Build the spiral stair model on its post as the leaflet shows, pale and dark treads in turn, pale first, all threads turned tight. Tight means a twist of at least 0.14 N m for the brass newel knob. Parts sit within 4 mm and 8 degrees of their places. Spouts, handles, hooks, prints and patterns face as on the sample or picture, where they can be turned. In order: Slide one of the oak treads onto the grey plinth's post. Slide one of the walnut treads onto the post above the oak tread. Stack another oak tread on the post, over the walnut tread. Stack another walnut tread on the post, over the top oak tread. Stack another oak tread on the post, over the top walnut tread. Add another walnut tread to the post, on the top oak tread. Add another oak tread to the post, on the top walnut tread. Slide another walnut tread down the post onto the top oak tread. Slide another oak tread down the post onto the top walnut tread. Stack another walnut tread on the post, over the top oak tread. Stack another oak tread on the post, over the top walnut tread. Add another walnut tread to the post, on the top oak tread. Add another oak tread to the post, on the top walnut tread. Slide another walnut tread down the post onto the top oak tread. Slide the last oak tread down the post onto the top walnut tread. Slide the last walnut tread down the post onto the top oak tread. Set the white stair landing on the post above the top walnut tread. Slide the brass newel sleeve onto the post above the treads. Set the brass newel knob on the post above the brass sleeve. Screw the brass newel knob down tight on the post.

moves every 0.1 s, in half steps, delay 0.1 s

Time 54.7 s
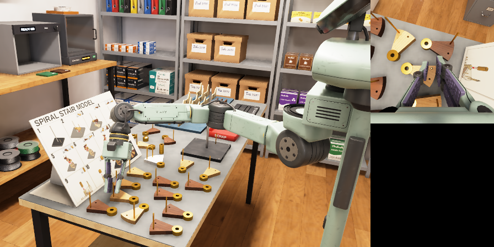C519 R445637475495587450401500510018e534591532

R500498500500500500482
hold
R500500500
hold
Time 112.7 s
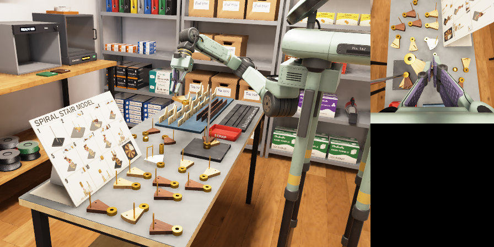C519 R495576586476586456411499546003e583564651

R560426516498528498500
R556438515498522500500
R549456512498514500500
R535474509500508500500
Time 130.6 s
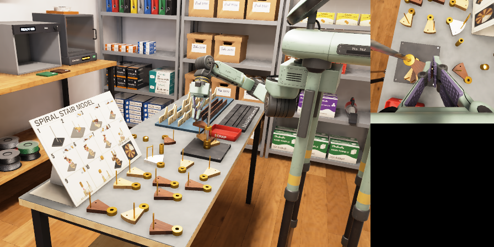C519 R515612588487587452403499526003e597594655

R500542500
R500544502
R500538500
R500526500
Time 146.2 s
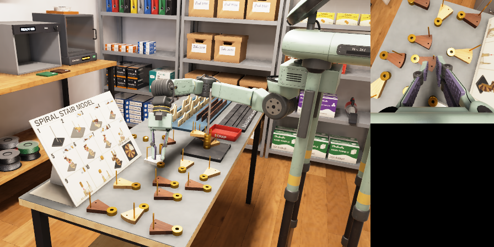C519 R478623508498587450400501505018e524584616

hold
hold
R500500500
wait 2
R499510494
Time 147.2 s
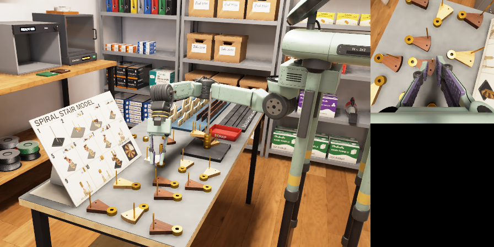C519 R478629505498587450400500505018e522588613

R500534482
R501524486
R500516492
R499506496
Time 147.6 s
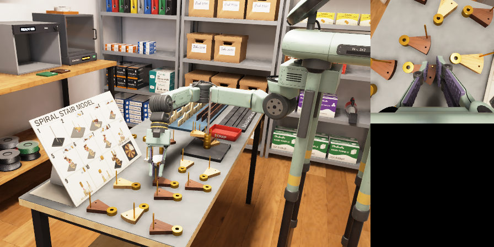C519 R478636501498586450400500505018e521590611

hold
R500500500
R500500500500500500482
hold
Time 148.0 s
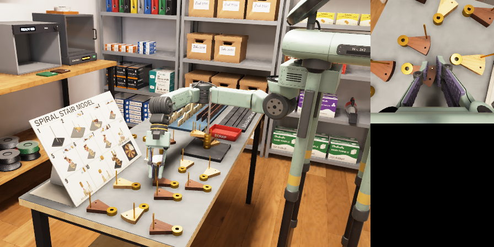C519 R478637500498586450400500505017e521590611

hold
hold
hold
hold
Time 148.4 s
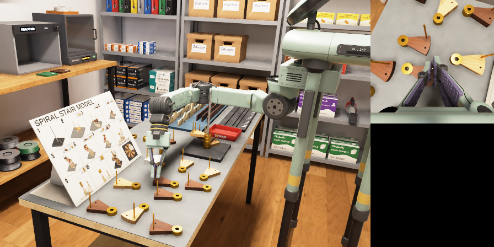C519 R478637500498586450400500505003e521590611

hold
hold
R500488500
R502474502
R507458516500498500500
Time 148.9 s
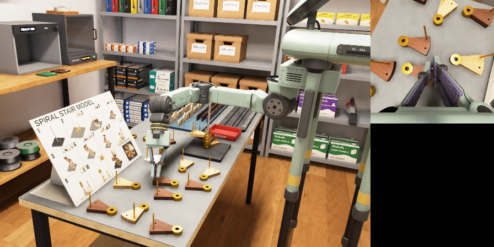C519 R478635500498586450400500505003e521590611

R514448531500496500500
R523434547500494500500
R529428557500492498500
R532424564500490498500
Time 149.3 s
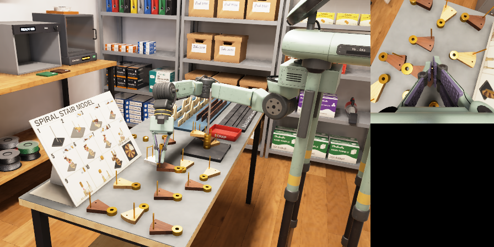C519 R482621510499586450400500501003e526583618

R534426564500490498500
R536426564500492498500
R536424564500492498500
R534426564500490498500
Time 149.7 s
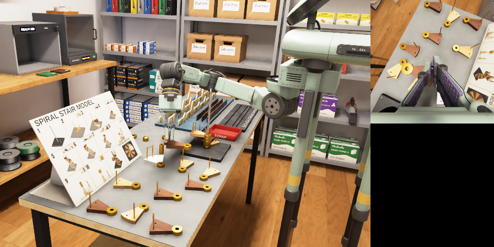C519 R490604524502586450400500495003e534578628

R534426564500490498500
R536424564500492500500
R536426564500492500500
R536426566500492498500
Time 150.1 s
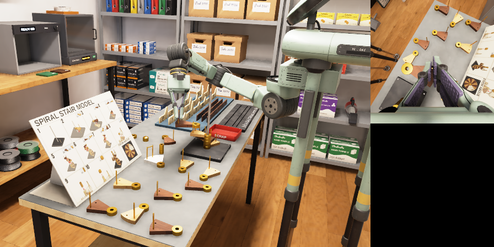C519 R498588538505587450401499489003e543573635

R534428564500492498500
R536428566500494498500
R535430568500494498500
R533430568500494498500
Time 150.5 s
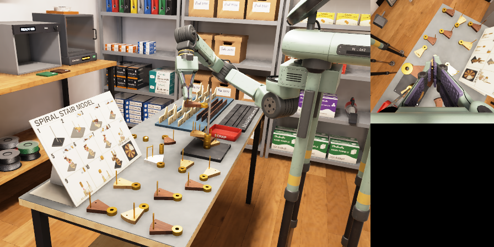C519 R506573552508587450401500484003e551569639

R530434563e538472516
R526444556500496498500e546460515
R519458547500496498500e537466509
R512474531500496500500e524478505
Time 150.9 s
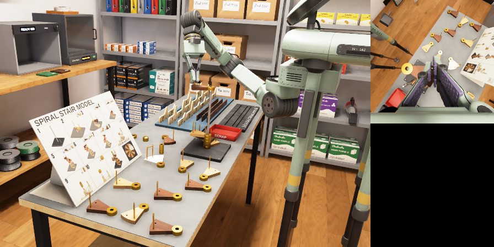C519 R512561564510587451402500481003e559562642

R506484520500496500500e516484503
Re508490502
R500498502
hold
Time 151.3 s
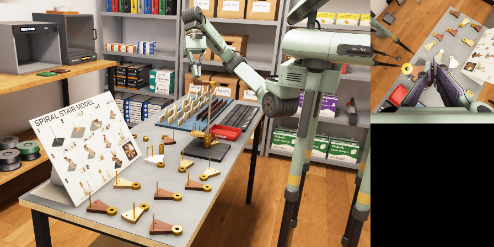C519 R512559566511587451402500479003e562560643

hold
hold
R500504510e511498504
R500508522e523496509
R499512535e531492510
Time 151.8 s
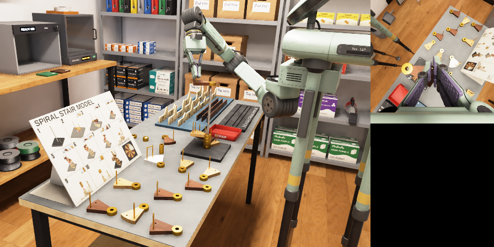C519 R512560569510587451402500479003e564560644

R498516538500498498500e528502512
R499522526
R500526512
R502524502
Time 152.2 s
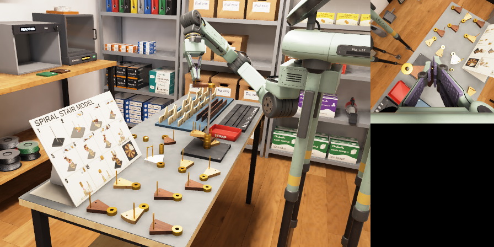C519 R512565574511586451402501478003e568562646

R500518500
R500516500
R500514500
hold
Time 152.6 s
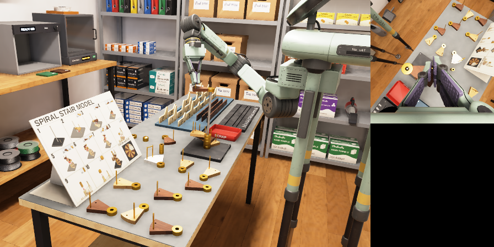C519 R512568574511587451402501478003e568564646

hold
hold
R500510500
R500522500
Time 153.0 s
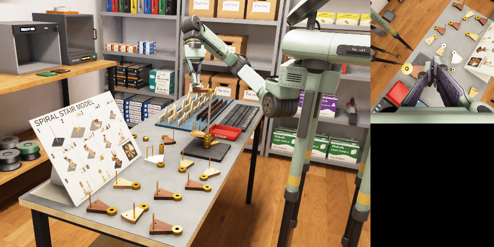C519 R512569574511587451402501478003e568565647

R500542500
R500558502
R500570502
R500576500e516542513
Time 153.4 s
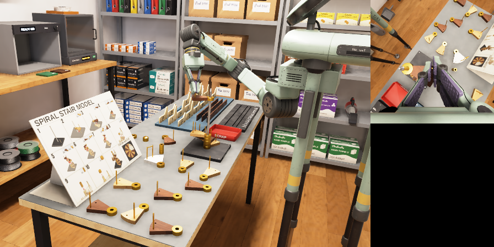C519 R512581574511586451402501478003e570573649

R500576500
R502572500
R500562500
R500550500
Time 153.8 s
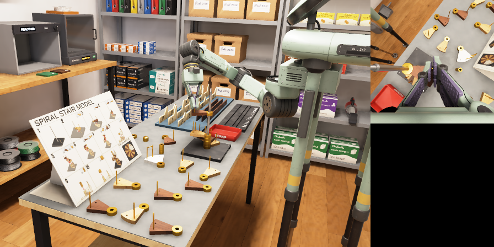C519 R512597574511586451402501478003e573582651

R500534502
R500520502
hold
hold
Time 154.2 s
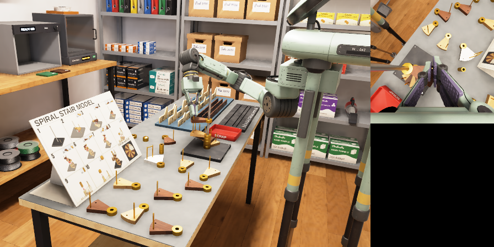C519 R512602574511586451402501478003e574585651

hold
R502502500
R502508500
R500512500
R500514500
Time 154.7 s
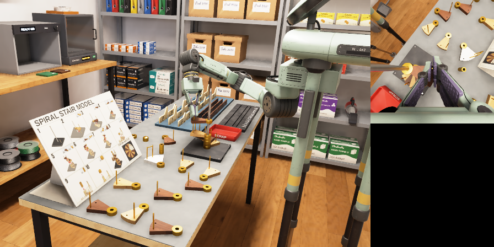C519 R512603574511587451402501478003e574585652

R500520500
R500528500
R500536500
R500540500
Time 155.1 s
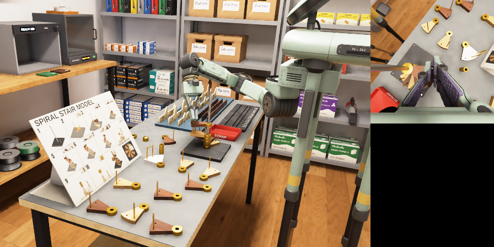C519 R512609574511586451402501478003e575590652

R502534500500502500500
R500526500
R500518500
R502514500500498500510
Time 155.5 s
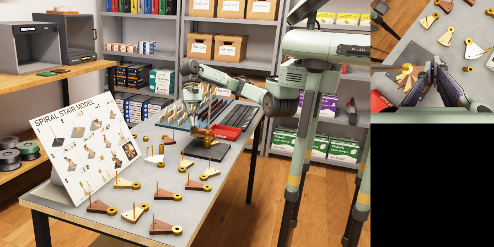C519 R512616574511586451402500479003e576593652

R502506500500500500506
hold
hold
hold
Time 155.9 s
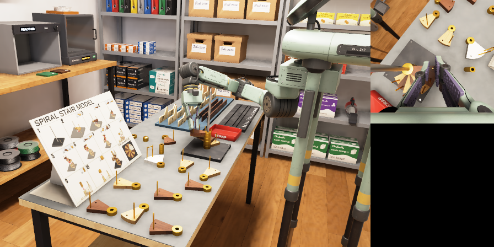C519 R513617574511586451402500479012e577594652

hold
R498488508
R495476513500500500506
R494462521
R493456525
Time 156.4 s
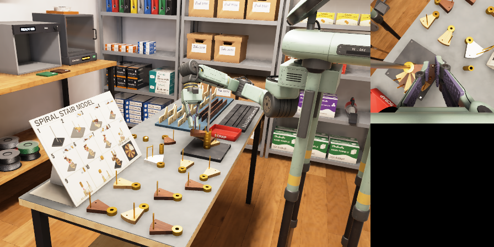C519 R512614576511586451402500479013e577592652

R487466522500510500500
R479484514500522500500
R461492513500530500500
R442490517500536500500e498478500
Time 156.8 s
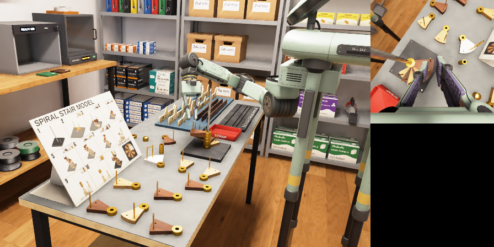C519 R508607581505586450401500490018e577588652

R433492519500538500500e494474499
R433494517500538500500
R434498515502538500500
R436500514502538502500
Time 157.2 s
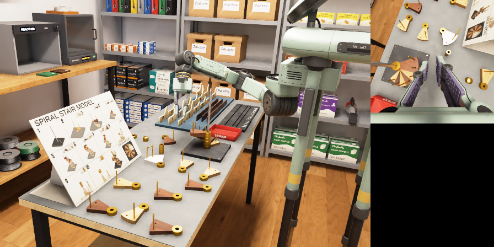C519 R494606584492586450402501518018e575583652

R441500511500538502500
R447504508500536502500
R450506506502536500500
R454506505500538500500
